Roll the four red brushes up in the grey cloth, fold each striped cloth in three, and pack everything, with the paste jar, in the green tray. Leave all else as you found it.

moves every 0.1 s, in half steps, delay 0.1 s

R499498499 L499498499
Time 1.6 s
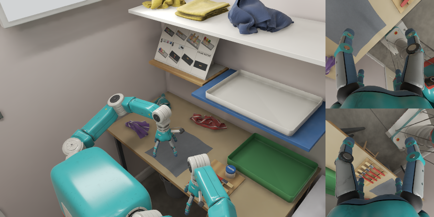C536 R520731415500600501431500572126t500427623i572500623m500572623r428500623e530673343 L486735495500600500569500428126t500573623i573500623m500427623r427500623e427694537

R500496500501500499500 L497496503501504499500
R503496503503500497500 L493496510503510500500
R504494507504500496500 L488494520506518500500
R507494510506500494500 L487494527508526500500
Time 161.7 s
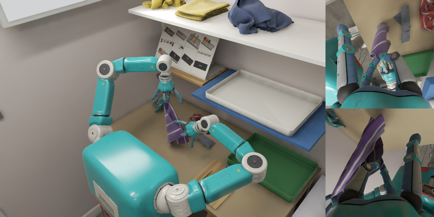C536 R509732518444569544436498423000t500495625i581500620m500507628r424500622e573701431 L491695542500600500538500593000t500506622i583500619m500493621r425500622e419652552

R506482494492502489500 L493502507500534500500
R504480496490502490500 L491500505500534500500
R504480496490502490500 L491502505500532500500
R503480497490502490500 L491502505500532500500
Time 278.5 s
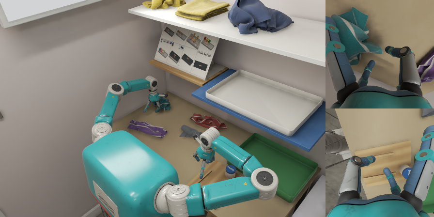C536 R532749484489596525597516481030t500478623i596500608m500522624r404500609e578705412 L466774635506600505553501415038t500525623i597500608m500474623r406500610e413706582

L501522501500498500500
L503514500500498500500
hold
hold
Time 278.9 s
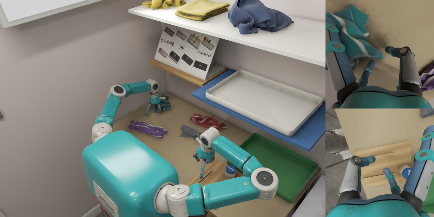C536 R531749484489596525597516481030t500478623i596500608m500522624r404500609e578705412 L467779636505600505555501417038t500525623i597500608m500474623r406500610e415708582

hold
hold
L497500500t500494500m500505500
L497502500
Lt500494500m500505500
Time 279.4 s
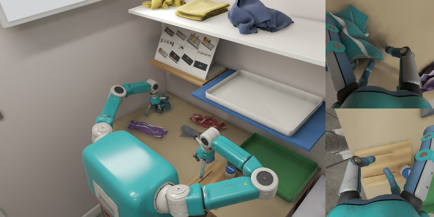C536 R531749484489596526597516481030t500478623i596500608m500522624r404500609e578705412 L467779636505600505555501417033t500523624i597500608m500476623r406500610e414708582

Lt500494500m500505500
Lt500494500m500505500
Lt500494500m500505500
Lt500494500m500505500
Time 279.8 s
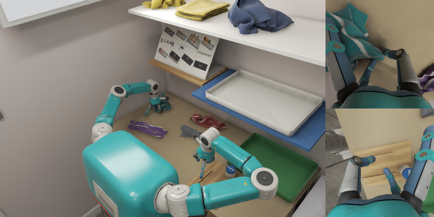C536 R531749484489596525597516481030t500478623i596500608m500522624r404500609e578705412 L467779636506600505555501417020t500515624i597500608m500482623r406500610e414708582

Lt500494500m500505500
Lt500494500m500505500
Lt500494500m500506500
Lt500494500m500506500
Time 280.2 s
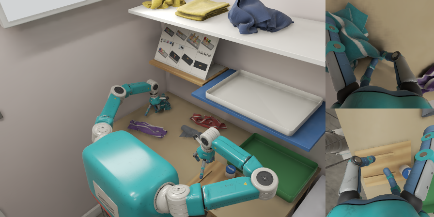C536 R531749484489596525597516481030t500478623i596500608m500522624r404500609e578705412 L467779636506600505555501417008t500508624i597500608m500487623r406500610e414708582

Lt500494499m500506499
Lt500494499m500506499
Lm500507499
Lt500495499m500508500
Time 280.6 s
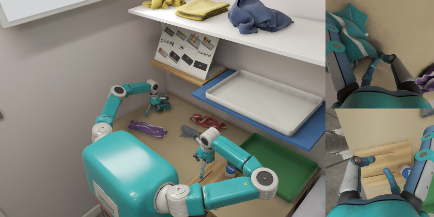C536 R531749484489596525597516481030t500478623i596500608m500522624r404500609e578705412 L467779636506600505555501417000t500504625i597500608m500490625r405500610e414708582

Lt500493497i499500501m500508496
Lt500485492i496500503m500518489r501500500
Lt500479486i495500504m500527480r503500503
Lt500478485i495500504m500530478r505500504
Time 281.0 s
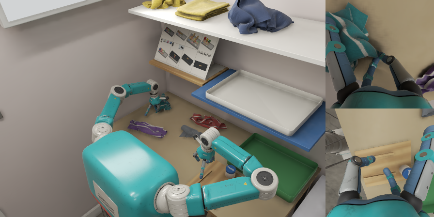C536 R531749484489596525597516481030t500478623i596500608m500522624r404500609e578705412 L467779636506600505555501417000t500503625i594500610m500491625r407500611e414708582

Li495500504r505500504
Li495500504r505500504
Li495500504r505500503
Li494500504
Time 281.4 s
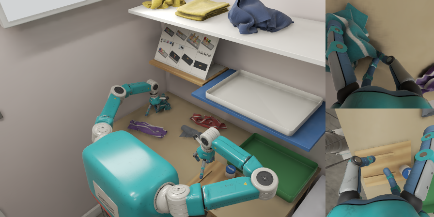C536 R531749484489596525597516481030t500478623i596500608m500522624r404500609e578705412 L467779636506600505555501417000t500502625i589500614m500491625r412500616e414708582

Li494500504r502500501
Li494500503r505500503
Li494500503r506500503
Li494500503
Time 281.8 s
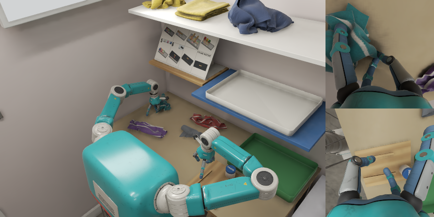C536 R531749484489596525597516481030t500478623i596500608m500522624r404500609e578705412 L467779636506600505555501417000t500502625i582500618m500491625r417500619e414708582

Li494500503
Lr504500502
hold
hold
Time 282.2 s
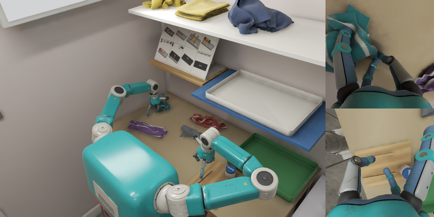C536 R531749484489596525597516481030t500478623i596500608m500522624r404500609e578705412 L467779636506600505555501417000t500502625i577500621m500491625r423500621e414708582

L499482496504500496500
L497466489507500493500
L495448483512500489500
L495438480512500486500
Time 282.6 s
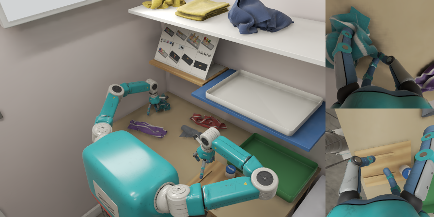C536 R531749484489596525597516481030t500478623i596500608m500522624r404500609e578705412 L467775634509599509555502417000t500502625i576500622m500491625r425500622e407703582

L495434477513500485500
L495436474513500485500
L493438470512500486500
L492438469512500486500
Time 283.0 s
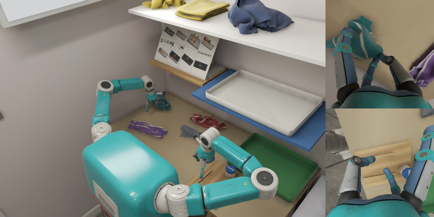C536 R531749484489596525597516481030t500478623i596500608m500522624r404500609e578705412 L466761630520596519556505417000t500502625i576500622m500491625r425500622e394695580

L492438469513500488500e448470481
L492440469513500488500e452470479
L493446470510500487500e458480482
L495454474509500489500
